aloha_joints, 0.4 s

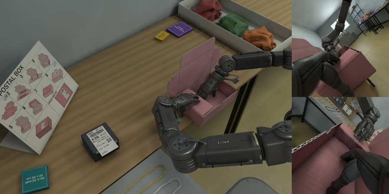R joints 58 29 -76 82 88 -53 -44, 508 -19 14, 1 2 -100, 6 100 2, 81, tips 13 -10 103, 18 88 105, 3 90 106, -10 90 102, -23 87 86. L joints 63 48 -84 81 143 -55 -92, 497 122 69, -2 -44 -90, 5 89 -44, 81, tips 12 11 103, 18 -90 104, 4 -92 105, -10 -90 102, -24 -88 86. Torso joints 697. Base. Camera -7 832 1076, 50 -44 -74, -65 -76 1
[1.092, 0.837, -1.458, 1.414, 2.487, -0.963, -1.613, 1.00, 0.012, 0.011, 0.103, 0.018, -0.090, 0.104, 0.004, -0.092, 0.105, -0.010, -0.090, 0.102, -0.024, -0.088, 0.086, 1.011, 0.498, -1.331, 1.437, 1.539, -0.931, -0.775, 1.00, 0.013, -0.010, 0.103, 0.018, 0.088, 0.105, 0.003, 0.090, 0.106, -0.010, 0.090, 0.102, -0.023, 0.087, 0.086, 0.697, 0.000, 0.000, 0.000]

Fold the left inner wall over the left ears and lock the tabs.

[1.094, 0.835, -1.461, 1.412, 2.483, -0.961, -1.610, 1.00, 0.012, 0.011, 0.103, 0.017, -0.089, 0.104, 0.003, -0.089, 0.106, -0.010, -0.090, 0.102, -0.024, -0.087, 0.087, 1.013, 0.488, -1.343, 1.420, 1.531, -0.945, -0.772, 1.00, 0.013, -0.011, 0.103, 0.018, 0.089, 0.105, 0.004, 0.082, 0.108, -0.010, 0.090, 0.102, -0.023, 0.088, 0.086, 0.697, 0.000, 0.000, 0.000]
